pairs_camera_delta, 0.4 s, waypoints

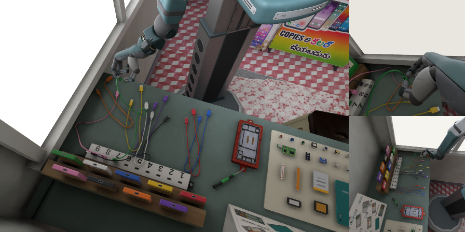R -177 -115 749, -23 92 32, -89 -33 31, 2, tips 17 34 106, 18 57 108, 6 45 62. Base. Camera 1599, 7 -45 -89

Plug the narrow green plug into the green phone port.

position x=-50 y=-15 z=-1 rotation rx=+0.8 ry=-13.5 rz=+5.2 grip=-1 thumb thumb_x=+1 thumb_y=+9 thumb_z=-5 index index_x=+2 index_y=-10 index_z=-5 middle middle_x=+0 middle_y=+0 middle_z=+0 | base forward=+0 left=+0 turn_left=+0.0
